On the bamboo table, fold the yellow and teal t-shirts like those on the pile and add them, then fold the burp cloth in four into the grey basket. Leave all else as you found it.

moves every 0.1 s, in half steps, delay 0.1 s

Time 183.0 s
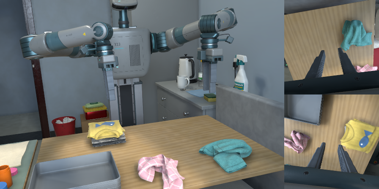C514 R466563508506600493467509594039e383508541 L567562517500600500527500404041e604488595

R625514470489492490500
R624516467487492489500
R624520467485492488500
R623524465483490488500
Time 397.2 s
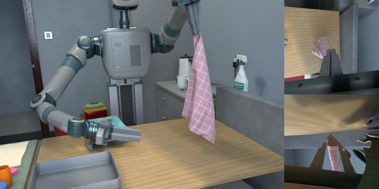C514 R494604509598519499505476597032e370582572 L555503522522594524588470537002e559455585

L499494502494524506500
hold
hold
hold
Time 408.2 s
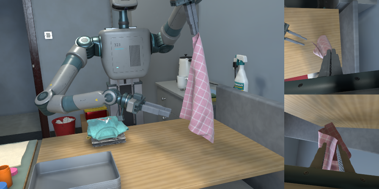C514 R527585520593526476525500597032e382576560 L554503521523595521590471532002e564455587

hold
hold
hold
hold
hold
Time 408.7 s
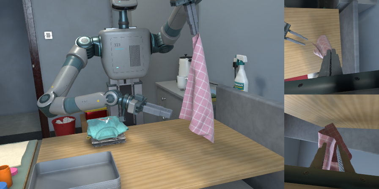C514 R527586520593526475526500597032e384579562 L553503521523595522590471532002e564455587

hold
hold
hold
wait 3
R507500505499500502500
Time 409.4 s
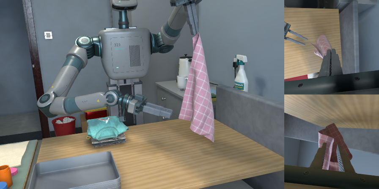C514 R528586520593526475526500597032e384579562 L554503521523595522590471532002e564455587

R515500505501500504500
R527502508502502507500
R535504508503502510500
R540506508503502510500
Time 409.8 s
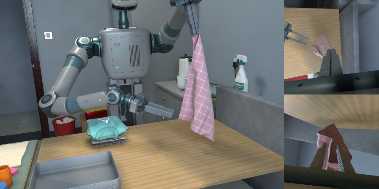C514 R530586521593528475526500596032e386579561 L553503521523595521590471532002e564455587

R541508504503500510497
R540510500
R540512495
R534510493
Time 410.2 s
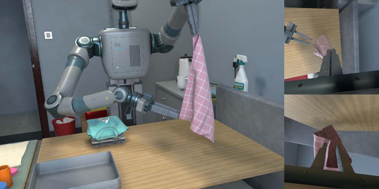C514 R537588521591533475527500596029e393580560 L554503521523595521590471532002e564455587

R525506494
R516504497
hold
hold
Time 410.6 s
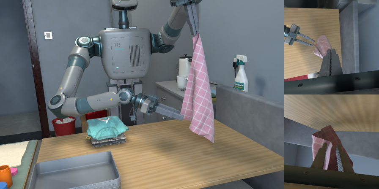C514 R540589520591533475527500596029e398580559 L554503521523595521590471532002e564455587

hold
R499498502
hold
hold
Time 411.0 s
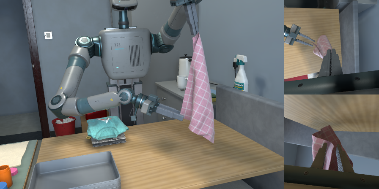C514 R541589520591533475527500596029e398580559 L554503521523595521590471532002e564455587

hold
hold
R497498501
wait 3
R501498504500500500492
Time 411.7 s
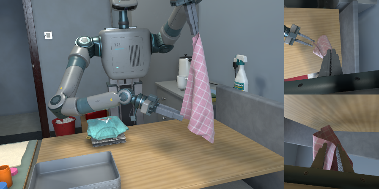C514 R540589520591533475527500596029e398580559 L554503521523595521590471532002e564455587

R502498505500500500486
R502500507
R504500508500500500485
hold
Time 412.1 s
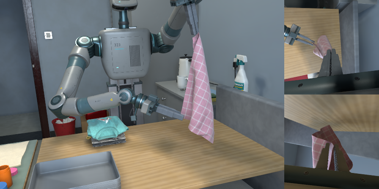C514 R541590520591533475527500596002e398580559 L554503521523595521590471532002e564455587

R504498508
R502498505
hold
hold
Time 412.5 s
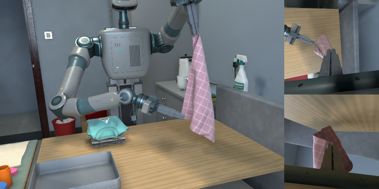C514 R541590521591533475527500596002e399581559 L554503521523595521590471532002e564455587

hold
hold
hold
hold
hold
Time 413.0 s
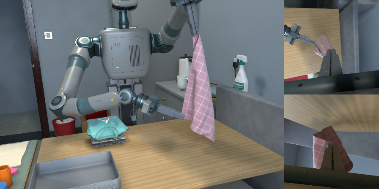C514 R541590521591533475527500596002e399581559 L554503521523595521590471532002e564455587

hold
hold
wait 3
R487492500499498502500 L506498506499504504500
R476486496501496504500 L515500512495508507500
